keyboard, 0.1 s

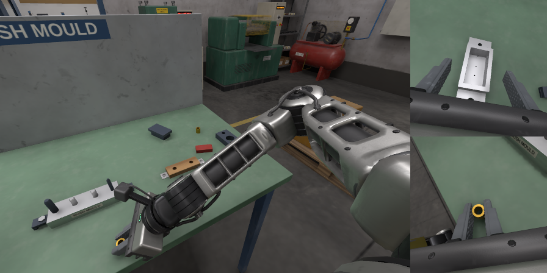R -185 419 183, -72 69 -9, -13 -1 99, 18. L -563 365 162, -28 64 71, 93 0 37, 84. Base. Camera 1318, 0 58 81, 100 0 0

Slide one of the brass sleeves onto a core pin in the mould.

R> a3 r8 w2 x17
